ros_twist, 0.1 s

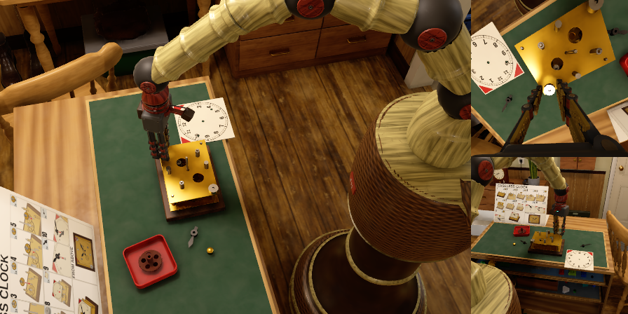R 718 -77 108, 0 1 -100, 21 98 1, 32. Base. Camera 556 718 1220, -3 -57 -82, -100 1 3

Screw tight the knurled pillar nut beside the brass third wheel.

twist: {linear: {x: 0.000, y: 0.000, z: 0.000}, angular: {x: -0.04, y: -0.06, z: 2.24}}
gripper: {position: 0.032}
cmd_vel: {linear: {x: 0.000, y: 0.000}, angular: {z: 0.00}}
